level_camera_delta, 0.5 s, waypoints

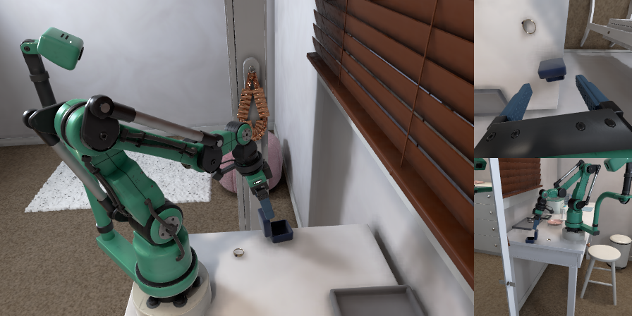R 30 474 601, 25 97 6, -23 0 97, 68. Camera 579, -3 52 86, 100 6 0

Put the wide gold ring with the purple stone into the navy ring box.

R500545500500500500500
